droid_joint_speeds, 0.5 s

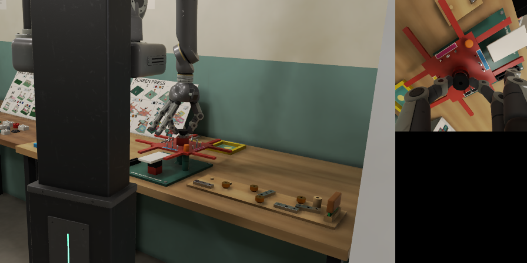R joints 8 47 5 121 -21 15 -122, 491 -24 945, 0 0 -100, -66 75 0, 33, tips 0 -29 176, 30 106 172, 0 26 178, -30 109 169. Torso joints 975. Base. Camera -848 -532 1267, 92 31 -22, 33 -94 5

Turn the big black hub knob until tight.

[-0.24, 0.00, -0.26, 0.00, 0.92, -0.02, 1.32, 0.88, 0.000, 0.000, 0.000, 0.000, -0.004, 0.002, 0.000, 0.000, 0.000, 0.000, -0.015, 0.010, -0.001, 0.000, 0.000, 0.000]
